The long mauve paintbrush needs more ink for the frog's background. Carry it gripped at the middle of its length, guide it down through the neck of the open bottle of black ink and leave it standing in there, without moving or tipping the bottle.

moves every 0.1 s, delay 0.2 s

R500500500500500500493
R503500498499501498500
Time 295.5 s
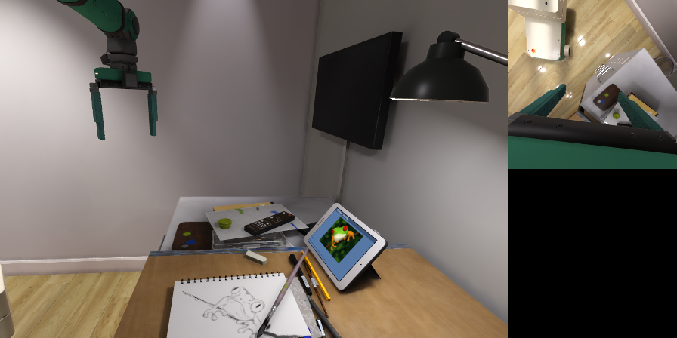C515 R413533439500600500571500570128e410454342

R507501494498502496492
R515502488496504493500
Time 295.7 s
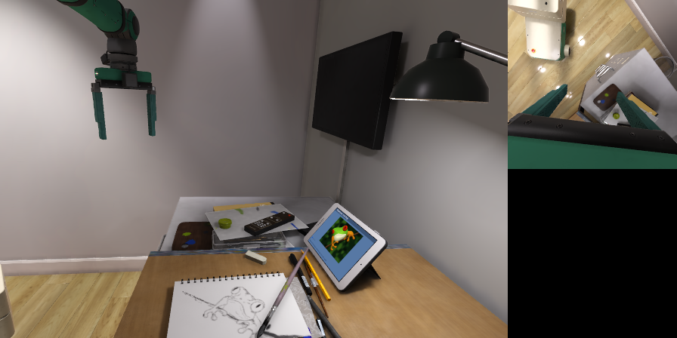C515 R413533439500600500571500570121e410454342

R523503483495506489492
R530505478494507486500
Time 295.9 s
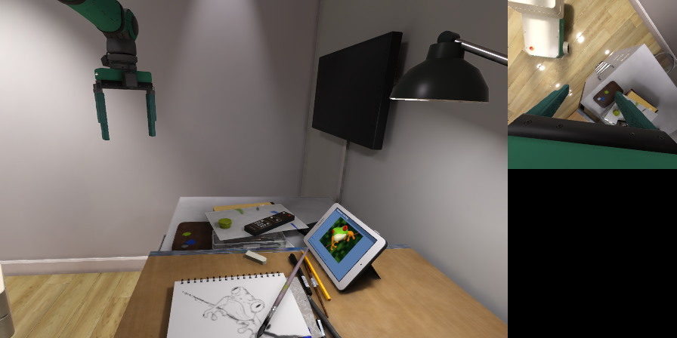C515 R415533437504600498573498569113e410453342

R533505475493508484493
R536505473494509483500
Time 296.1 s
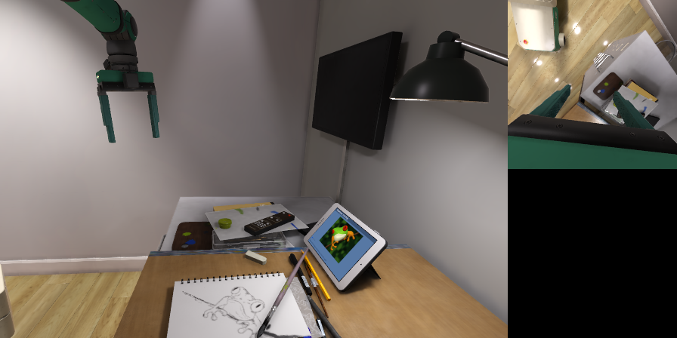C515 R421534434513599494576494565105e409451342

R538505472495509482492
R541506469497509482500
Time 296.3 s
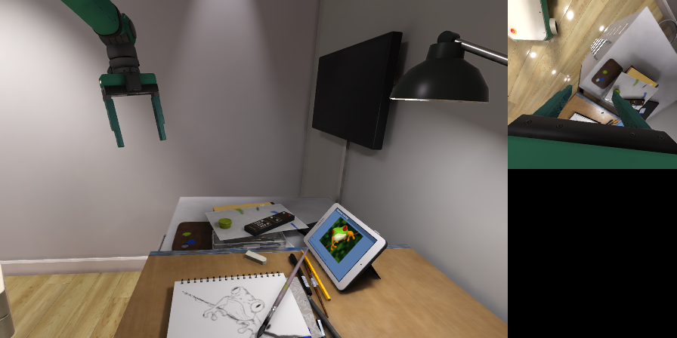C515 R428535428524596488578488561098e409448342

R543507468498509483493
R545508466500509483500
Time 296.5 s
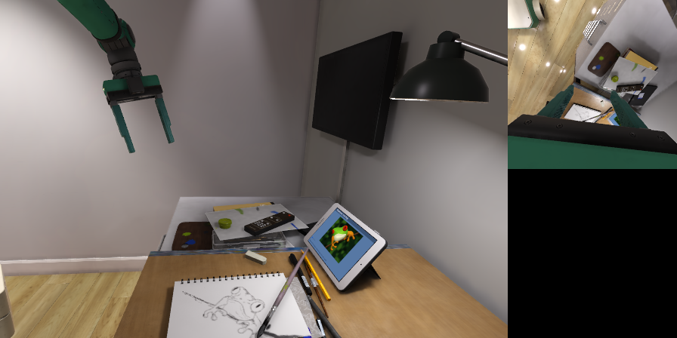C515 R437537422535592484580479556090e408446341

R545509466501509484492
R545509465503508486500
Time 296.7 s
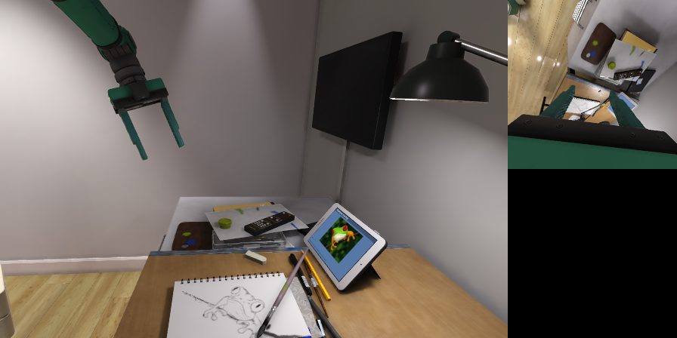C515 R447538416545587481581469550083e407445339

R545510467505508488493
R545511466507508489500
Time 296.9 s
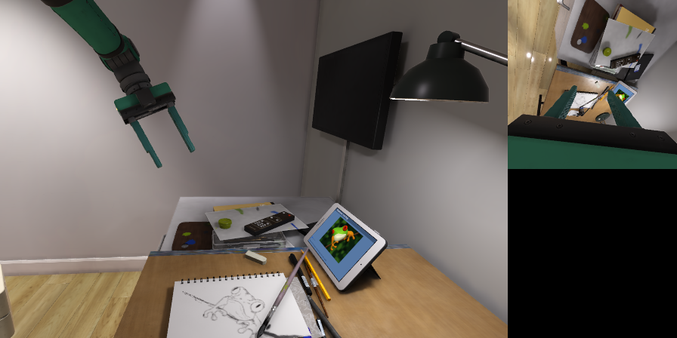C515 R456540409553582479580460545075e407447335

R544512468509507491492
R543513467511507494500
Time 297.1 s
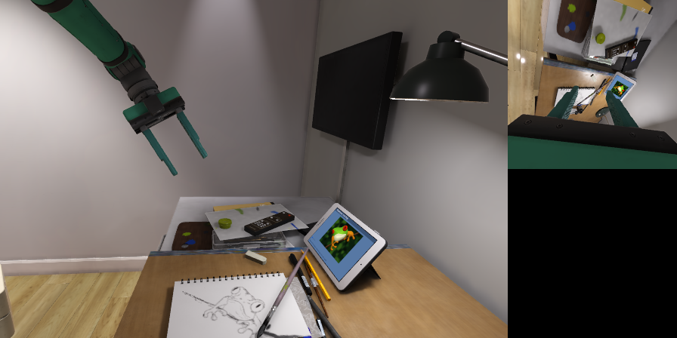C515 R466543402558578479579451538068e407449330

R543515468513507496493
R542516469514508498500
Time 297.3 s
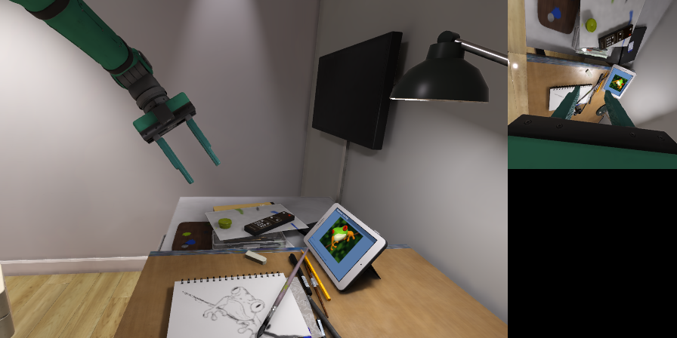C515 R476545395562576481578445530060e406453325

R542517470516508500492
R540518471517508502500
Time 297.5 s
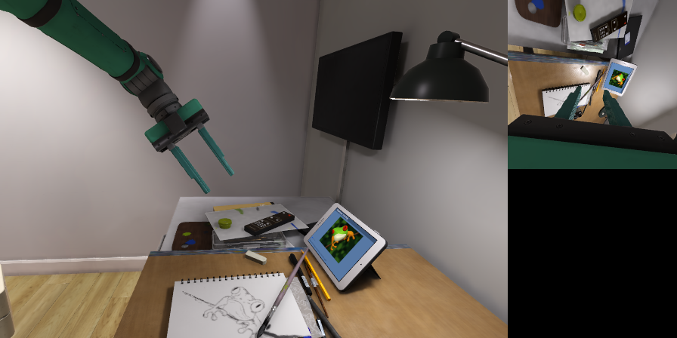C515 R485548389562577485578441520053e404458319

R537519471517508504492
R534520475517508506500
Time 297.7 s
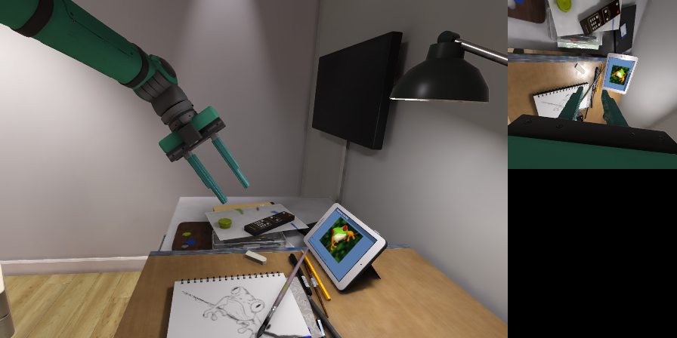C515 R494552383560579490580440508045e403463314

R531520477517508507493
R528520481517507508500
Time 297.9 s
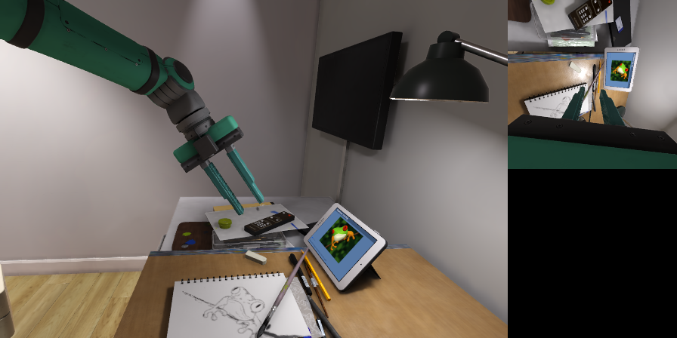C515 R502556377556582496582443496037e401469310

R525520482516507508500
R522522484515508509500
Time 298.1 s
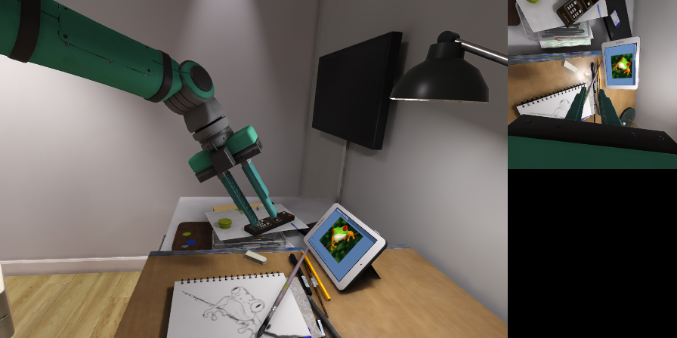C515 R509561373551586503585450485030e401474309

R519523486514508510500
R515524489514507511500
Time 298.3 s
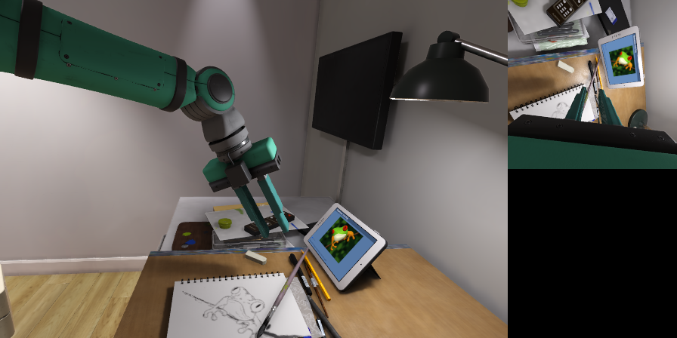C515 R514565369545589510587458475030e401480311

R511524493513507510500
R506521496510506508500
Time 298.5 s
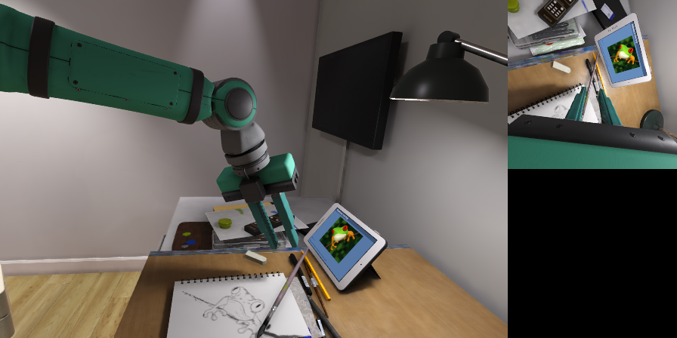C515 R518570366538591517589469466030e403486315

R503515498506504506500
R501509499503502503500
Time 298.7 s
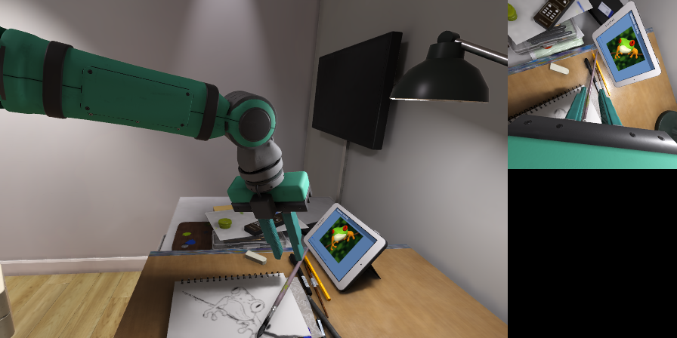C515 R520575365532592524589480459030e405491322

R500503500501501501500
R500500499
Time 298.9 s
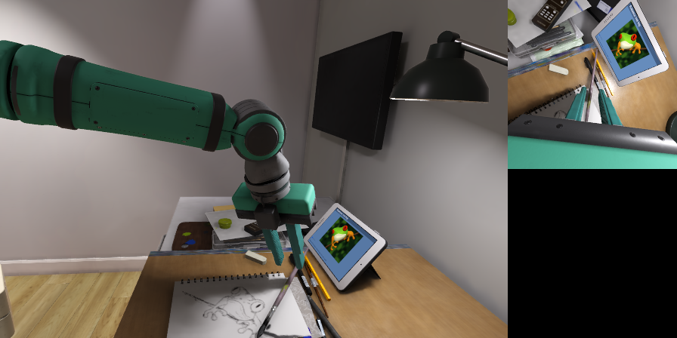C515 R520578365529592527589485457030e406494328

hold
R500500500500500500491
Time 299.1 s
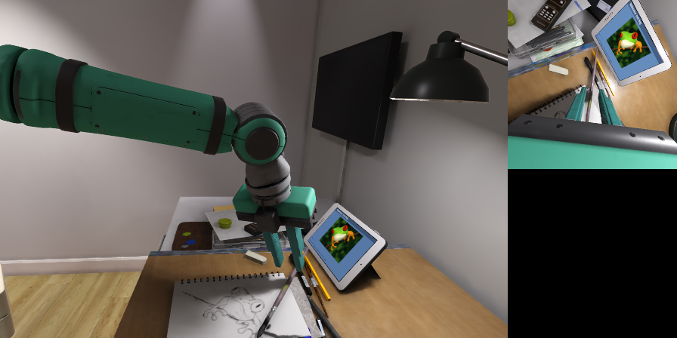C515 R520578365528592527589486456030e406494329

R500503499
R501509498
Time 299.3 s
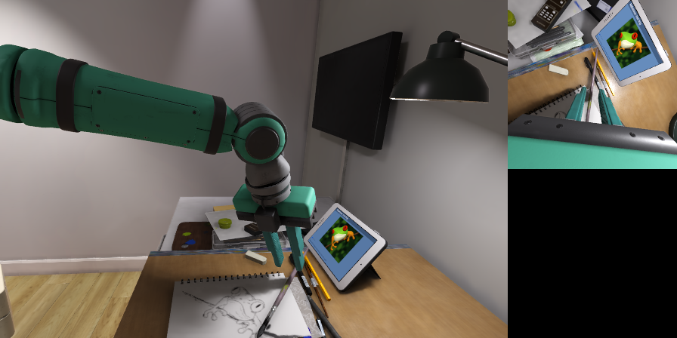C515 R520579365528592527589485456029e406494329

R501513499
R501514499
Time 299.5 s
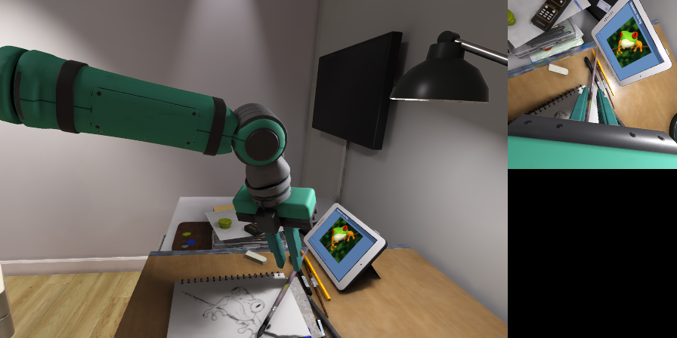C515 R520579365528592527589486456021e406495329

R501513499
R501510500
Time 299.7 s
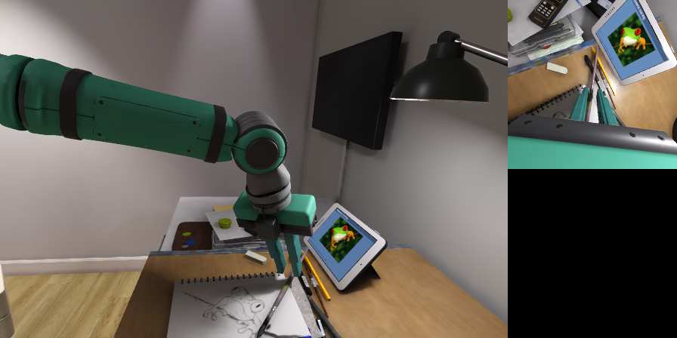C515 R520582365528592527589486456021e406496331

R500506501
hold
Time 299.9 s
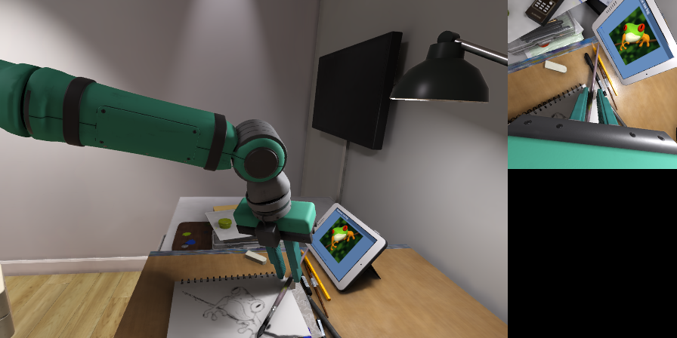C515 R520585364528592527589486456021e406498334

hold
hold
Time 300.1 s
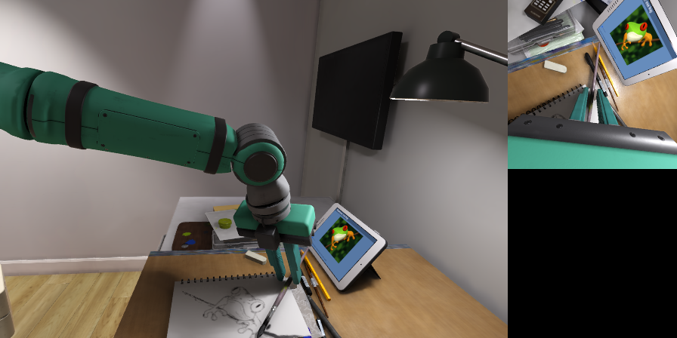C515 R520586365528592527589486456021e407498335

R500500499500500500479
hold
R500500500
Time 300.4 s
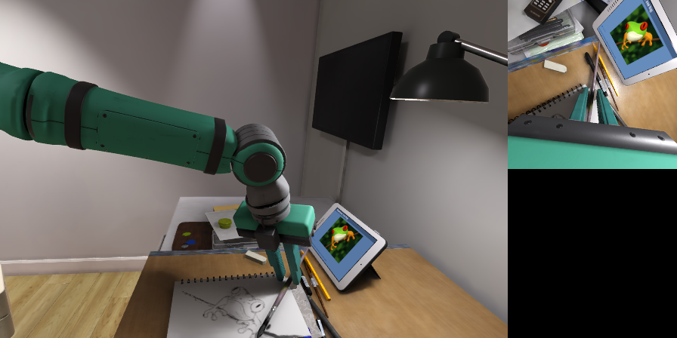C515 R520586365528592527589486456021e406498335

hold
R500498500
